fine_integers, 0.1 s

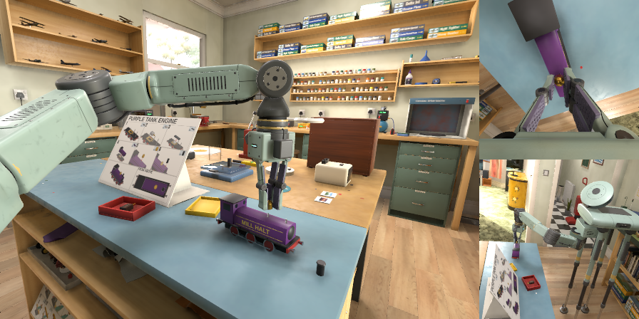R 694 -91 107, 0 0 -100, 91 -41 0, 15. Base. Camera 258 -315 294, 80 56 -20, 57 -82 2
69412,-9067,10687,26320,17102,34,1539,0,0,0

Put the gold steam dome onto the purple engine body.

69483,-9140,10488,26313,17110,66,0,-1,-2,0
